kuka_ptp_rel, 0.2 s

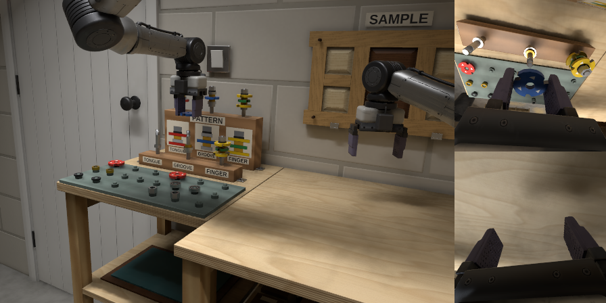R joints -13 8 -32 122 0 -106 32, 250 -99 129, 0 0 -100, 0 -100 0, 94. L joints 20 55 -39 101 55 -84 7, 433 384 179, 0 0 -100, -40 -92 0, 47. Torso joints 774. Base. Camera -631 189 325, 97 7 -24, 8 -100 3

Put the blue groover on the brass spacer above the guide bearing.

L: PTP_REL {A1 0.19, A2 -0.12, A3 0.01, A4 -0.22, A5 0.02, A6 -0.09, A7 -0.14}
L: GRIP(37.1)
